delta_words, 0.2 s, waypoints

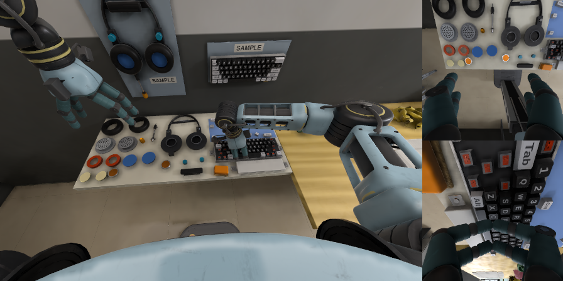R 129 515 306, 37 93 -1, 2 1 100, 0, tips 19 -7 109, 19 8 109, -19 7 109, -19 -8 109. L -265 255 250, 0 100 0, 100 0 8, 112, tips 19 66 131, 19 -66 131, -19 -66 131, -19 66 131. Camera 557, 0 82 57, 100 0 0

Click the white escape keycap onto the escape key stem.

R right 53 up 3 away 45 cw 14 tipright 3 open 9t500494500i500504500m500506500r500495500 L right 0 tipaway 0
